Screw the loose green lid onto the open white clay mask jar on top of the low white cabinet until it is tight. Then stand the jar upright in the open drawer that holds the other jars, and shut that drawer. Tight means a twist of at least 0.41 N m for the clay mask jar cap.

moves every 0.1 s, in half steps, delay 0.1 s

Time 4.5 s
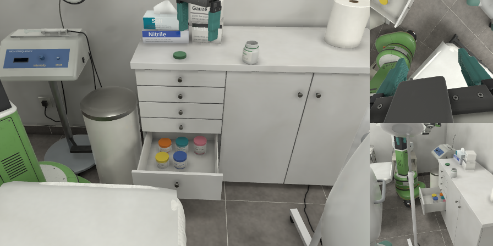C538 R512581449500600500573500431094e494534532

hold
R499504512500494500500
R496514532500484500500
R495524554500474500500
R492530570500466500500
R491534578500462500500
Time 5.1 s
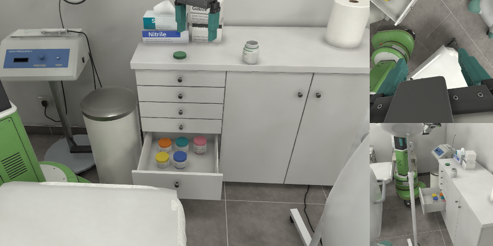C538 R511585459500600500583500445094e493534543

R489534578500462500500
R489536578500462500500e491520578
R491534578500462500500e493538578
R491534578500462502500e488532575
R491534578500462502500
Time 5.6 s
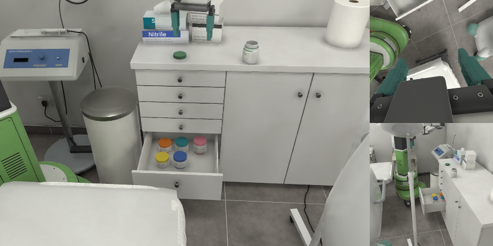C538 R509595480500600499597500477094e491539564

R491534578502462500500
R491536578502462500500
R489534578500462500500
R491534578500462500500
R491534578500462500500
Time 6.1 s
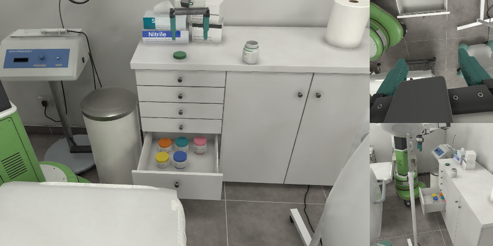C538 R507604501500600500599500512094e482541583

R491536578500462500500
R491536578500464500500
R490534576500464500500
R489534578500462500500
R491534578500462500500
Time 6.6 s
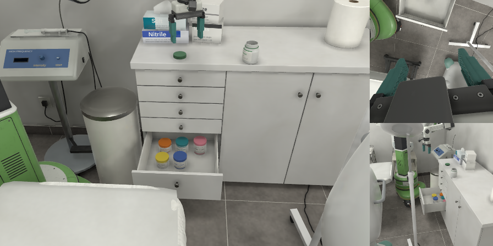C538 R504614521501600500589500546094e469545600

R491534578502462500500
R491534578502462500500
R491534578500462500500
R491536578500462500500
R491534578500462500500
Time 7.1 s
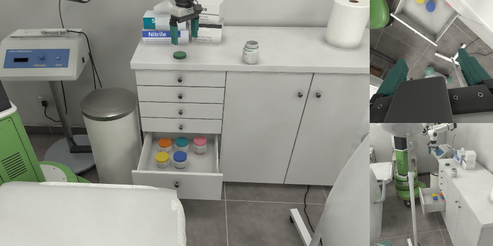C538 R502624544500600500565500576094e455549612

R492534576500462500500
R491534578500462500500
R491536578500462500500
R492536576500462500500
R492538574502462500500
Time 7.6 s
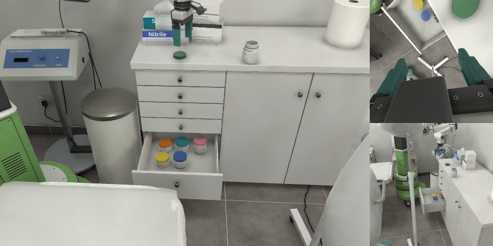C538 R500633563500600499538501593094e439554621

R492542574502462500500
R492546572500462500500
R492548570500462500500
R492552566500462500500
R493550556502466500500
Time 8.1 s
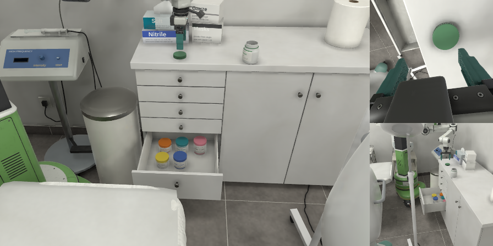C538 R498647583500600500500500600094e428562625

R496544542502474500500
R497528524500484500500
R499512510
hold
R500498500
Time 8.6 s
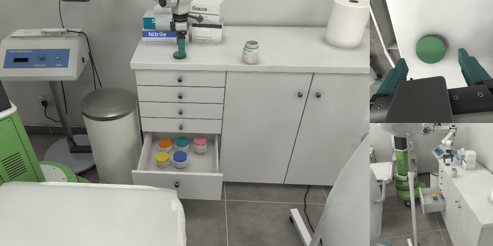C538 R497652588500600500490500600094e425566626

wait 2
R500502500500500498485
R496518498
R490534497500500500460
R492540498500500500460
R494538500500500500460
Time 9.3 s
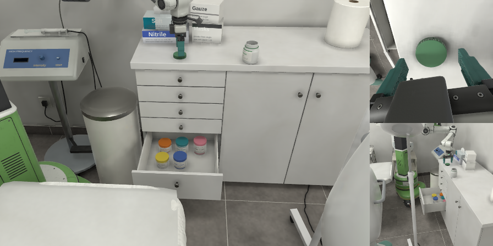C538 R496658588500600500490500600083e424570626

R498524500500500500460
R500508498500500500460
R500500498500500500460
R500498500500500500490
R500498500500500500490
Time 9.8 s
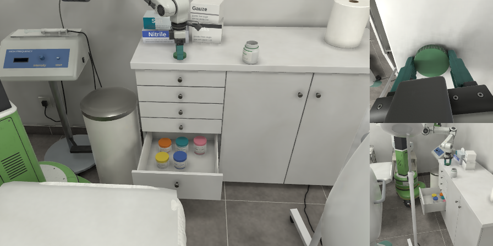C538 R496661587500600500490500600059e425572626

R500500500500500500490
hold
hold
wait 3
R504480498500486500500
R510460499500472500500
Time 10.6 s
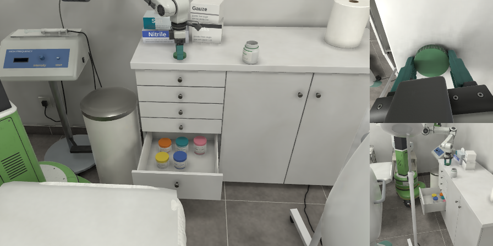C538 R496661587500600500489500599059e425572626

R516450497502464500500
R524450497502462500500
R532452496500462500500
R536456494500462500500
R543462492500462500500
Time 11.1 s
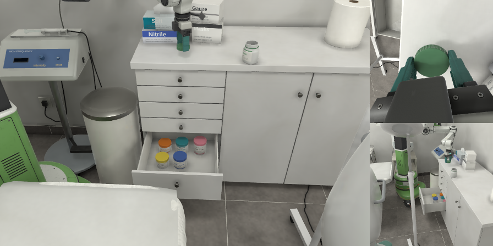C538 R502648587500600500457500590059e429566625

R547466493500462500500
R548470493500462500500
R548470493500462500500
R548472493500462500500
R551472491500462500500
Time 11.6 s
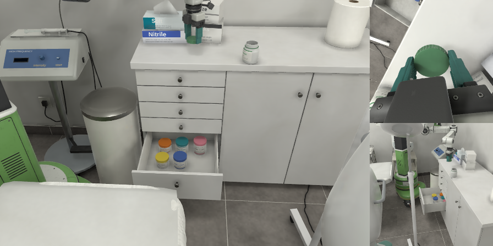C538 R514639585500600500428500570059e440563622

R551474491500462500500
R550476493500460500500
R552478493500460498500
R553480491500462498500
R555482491500462500500
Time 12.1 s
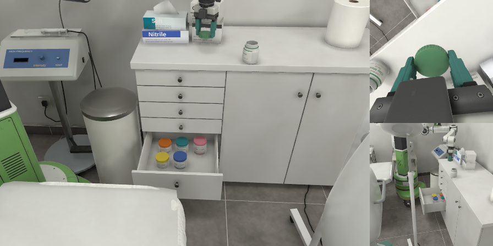C538 R529633582500600500407500536059e451561617

R554484493500462500500
R554484493502462500500
R555486491502462500500
R555488491500462500500
R555490491500462498500e542506468
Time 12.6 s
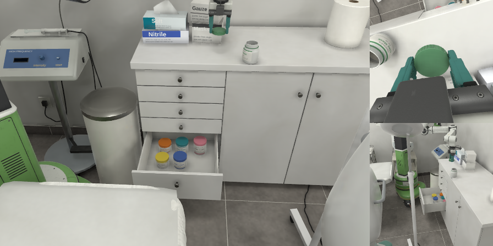C538 R544629580500600500400500502059e464560608

R557492491500462498500e546512465
R557496491500462500500e546510461
R557498491500460500500e547504457
R556498493502460498500
R557500491502462498500
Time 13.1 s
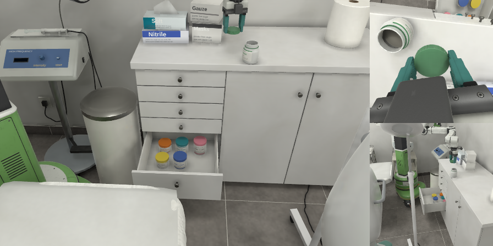C538 R559628578500600500406500466059e476562597

R557500491500462500500
R557502491500462500500
R555502491500462498500
R551504491500466498500
R544502495500470500500
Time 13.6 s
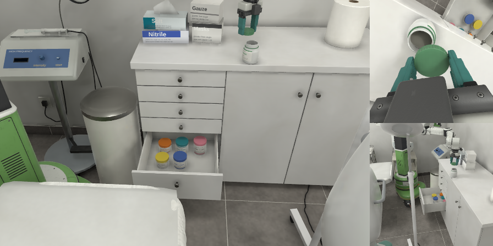C538 R574629576500600500423500436059e488565581

R526500496502482500500
hold
R500500502
hold
hold
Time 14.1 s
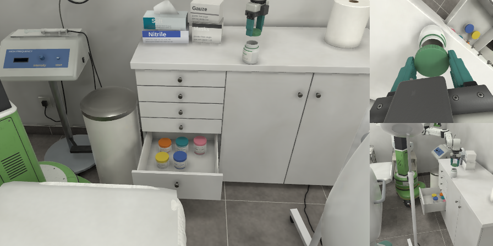C538 R577629575500600500428500430059e491566575

R498518498
R498538496
R498542498
R500532498
R500520500
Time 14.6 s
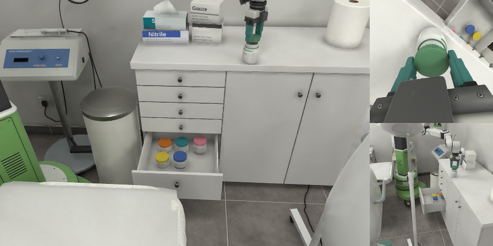C538 R577637575500600500428500430059e491570575

R500514500
R500506500
R500504500
R500502500
R498504500
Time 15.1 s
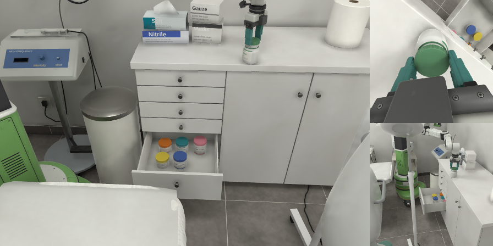C538 R577639575500600500428500430059e491571574

hold
R500504500
hold
hold
hold
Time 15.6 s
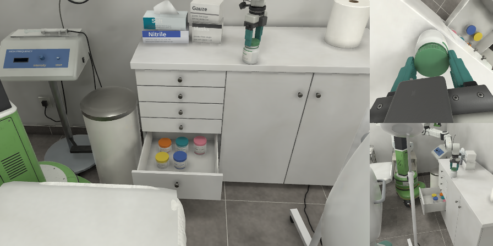C538 R577640575500600500428500430059e491571574

R498506500
R498512500
R500516500
R500516500500502500500
R500518500500514500500
R500518500500532500500
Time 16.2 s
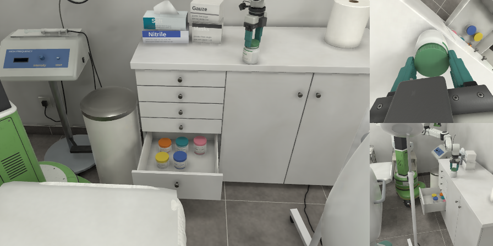C538 R577641575501600500427501431059e491572574

R500518500500554502500
R498518500500574502500
R498518498500592500500
R496518498500604502500
R498518498500610502500
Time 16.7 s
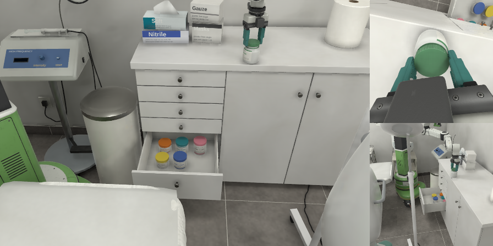C538 R577641575501600500401501486059e491573574

R498518496500612500500
R498518496500612500500
R498518498500612502500
R498518498500612500500
R498518498500612500500
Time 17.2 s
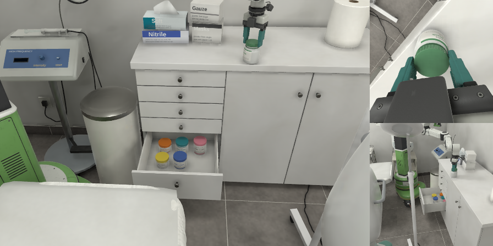C538 R577641575501600500443500582059e491573574

R496518498500612500500
R498518496500612500500
R498518498500612500500
R498518498500612500500
R496518498500612500500
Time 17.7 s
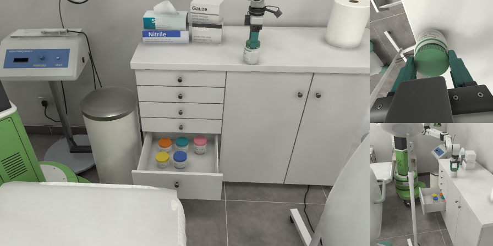C538 R577641575500600500530500596059e491573574

R496518498500606500500
R496518498500582500500
R496518498500556502500
R496518498500542502500
R496518498500538500500
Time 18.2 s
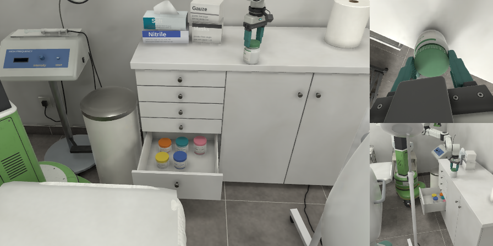C538 R577642575500600500586500551059e492574573

R496518500500536500500
R496518500500534502500
R496518500500524502500
R496518500
hold
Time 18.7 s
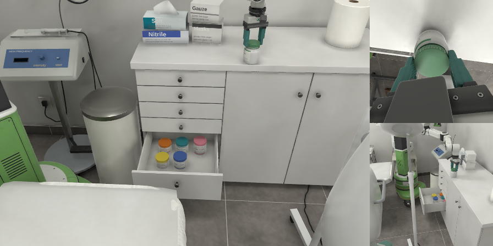C538 R577642575500600500596500527059e492574573

hold
R498508500
R500500500500500500513
R500498500
hold
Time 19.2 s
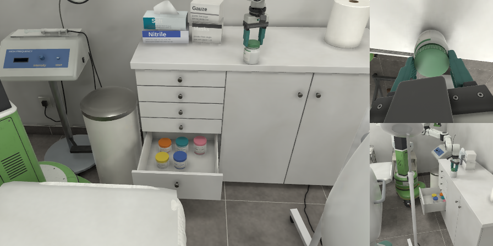C538 R577642575500600500596500527059e492574573

hold
hold
hold
R500496498500500500475
R500482498
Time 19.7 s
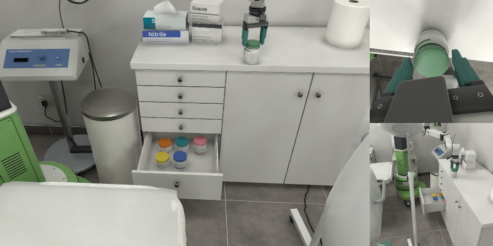C538 R577641575500600500596500527072e492573573

R500468498
R500474500
hold
hold
R500500500500500500490
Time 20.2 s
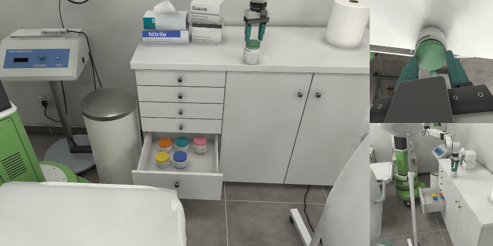C538 R578637574500600500596500527047e492571574

hold
hold
R498508500
R498518500
R500530500
R500538498
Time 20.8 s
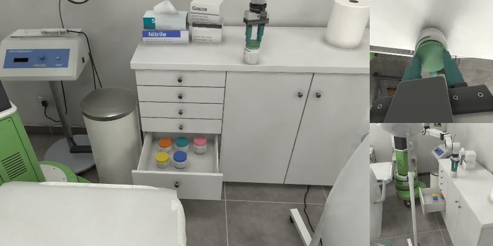C538 R577638575500600500596500527042e492572573

R500540498
hold
R500540500
hold
hold
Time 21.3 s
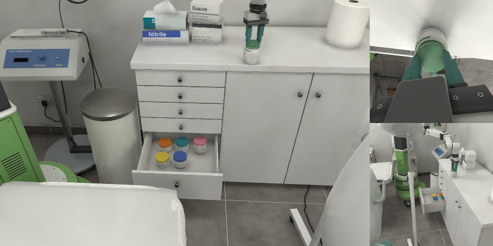C538 R577638575500600500596500527042e492572573

R500546498
R500550498500504500500
R500550498500520500500
R500550500500540500500
R500550500500570500500
R500550500500594500500
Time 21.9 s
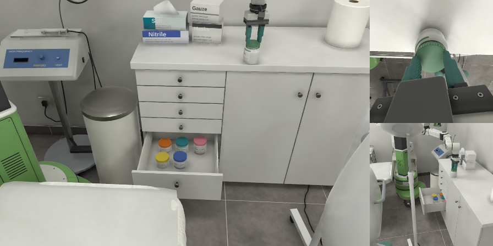C538 R577638575500600500600500506042e492572573

R500550498500592500500
R500550498500578500500
R500550498500570500500
R498550500500568502500
R498550500500564502500
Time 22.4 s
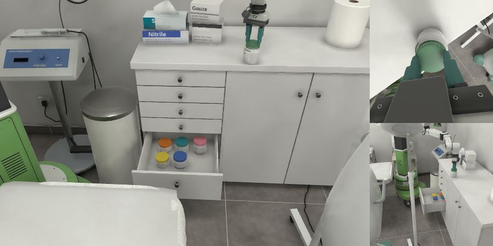C538 R578639575500600500578500438042e492572572

R498550500500558500500
R498550498500544500500
R496550498500530502500
hold
hold
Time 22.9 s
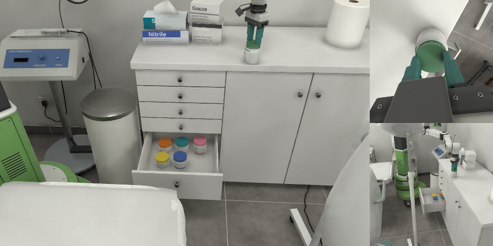C538 R578639575501600500549500413042e492572572

hold
R496532498
R498514498500504502530
R498500498
R500492498500502500535
R500490500
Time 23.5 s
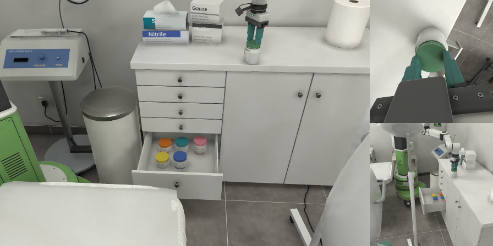C538 R578638574500600500548500412055e492572572

hold
hold
hold
hold
hold
R500508500
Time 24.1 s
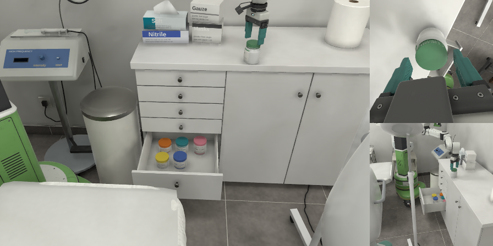C538 R578637575500600500548500412077e492571573

R500516500500500500460
R500522500500500500460
R500520498500500500460
R500512498
R500504500
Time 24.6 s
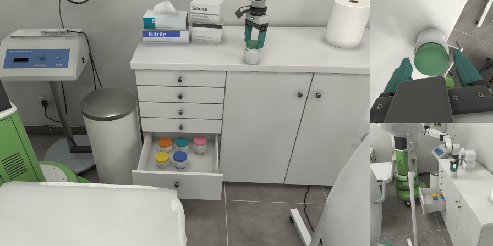C538 R578641574500600500548500412071e492574572

R500500500500500500460
R500500500500500500460
R500500500500500500490
R498500500500500500490
R498500500500500500490
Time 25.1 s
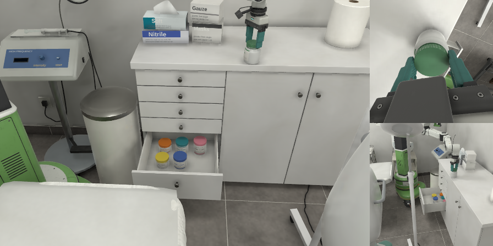C538 R578641574500600500548500412059e492574572

hold
R500500500
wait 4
R500498500500500500513
hold
hold
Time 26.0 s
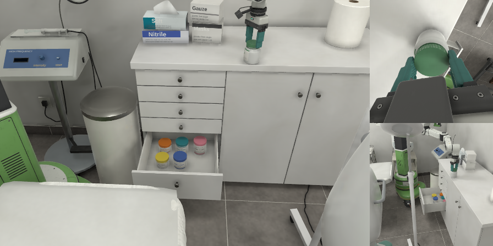C538 R578641575500600500548500412059e492574572

hold
hold
hold
R500498498500500500475
R500482498
R498468500500500500470
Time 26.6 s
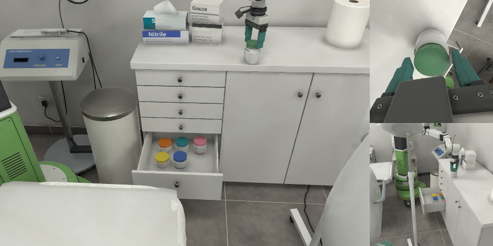C538 R578641574500600500548500412072e492573572

R498474502
hold
hold
hold
hold
